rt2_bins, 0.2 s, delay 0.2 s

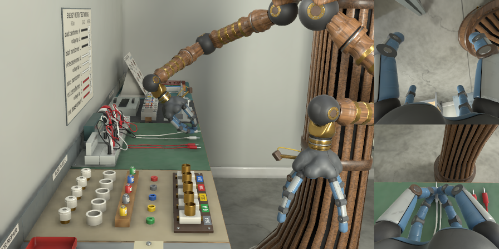R 459 -243 50, -68 -2 -73, 51 71 -48, 7, tips 0 -11 177, 12 1 176, 3 16 178, -17 -4 178. L 158 597 51, 0 0 -100, 45 -89 0, 195, tips 0 110 179, 110 0 179, 0 -110 179, -110 0 179. Base. Camera 550 1700 576, -3 -97 -25, -100 3 3

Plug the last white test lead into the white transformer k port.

0 128 129 125 128 128 128 255 128 129 128 127 128 127 128 127 127 129 128 127 128 128 128 128 128 128 0 128 128 128 128 128 128 128 128 128 128 128 128 128 128 128
